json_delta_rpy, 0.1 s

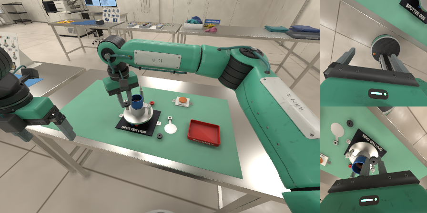R 530 125 165, 1 0 -100, -52 85 0, 23. L 347 299 207, 0 0 -100, 0 -100 0, 110. Camera 138 -1 502, 74 -2 -68, -3 -100 0

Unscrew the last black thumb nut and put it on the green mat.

{"right": {"position": {"x": -14.8, "y": -4.8, "z": -15.1}, "rotation": {"roll": -0.1, "pitch": 0.0, "yaw": -4.6}, "grip": 0.00}}
